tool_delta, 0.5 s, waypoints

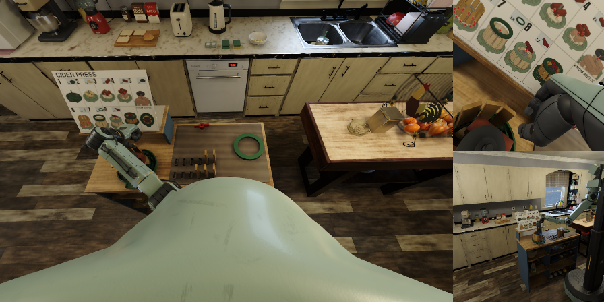R -479 739 474, 2 100 3, -2 -3 100, 9, tips 19 36 148, 21 76 150, 8 52 88, -14 48 79. Base. Camera 1743, 0 87 50, 100 0 0

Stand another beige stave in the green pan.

R498500499t500500500i500500500m500500501r500500500 B500500500
